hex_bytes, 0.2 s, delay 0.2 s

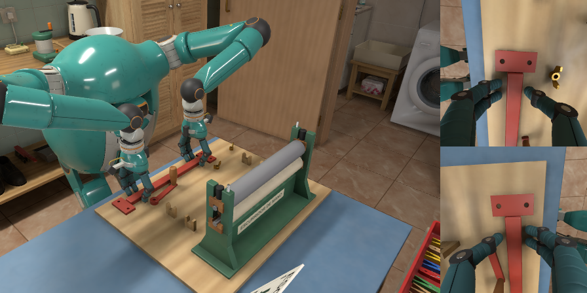R -210 642 777, 1 100 -1, -76 1 65, 37, tips 0 -26 146, 12 27 147, -12 27 147. L -60 641 953, 3 100 -2, 76 -3 -65, 36, tips 0 26 146, 12 -27 147, -12 -27 147. Base. Camera 671, 1 53 85, 100 -3 0

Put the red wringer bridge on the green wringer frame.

800800800800800800F3C8009147A180071B7C08007157BF800800800800800800F2F80074B7C18008997D680088B7DD800800800
